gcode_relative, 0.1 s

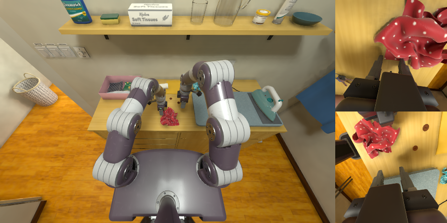R 491 -108 1032, 0 -1 -100, 100 -8 1, 46. L 511 49 898, -2 0 -100, -100 3 2, 46. Base. Head 0 57. Camera 13 0 1673, 54 0 -84, 0 -100 0

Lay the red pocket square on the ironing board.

G4 P0
